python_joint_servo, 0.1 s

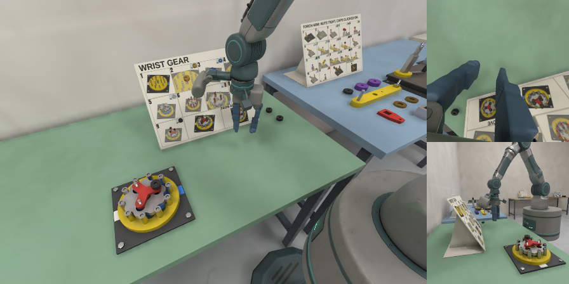R joints 1 30 118 1 32 51, 505 -8 95, 0 1 -100, 81 59 1, 36. Torso joints 230. Camera 175 368 499, 57 -45 -69, -65 -76 -4
arm.servo_j([0.021, 0.519, 2.054, 0.018, 0.561, 0.899])
arm.gripper.move(0.036)
torso.move(0.230)

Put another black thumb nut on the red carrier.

arm.servo_j([0.146, 0.543, 2.041, -0.002, 0.555, 0.478])
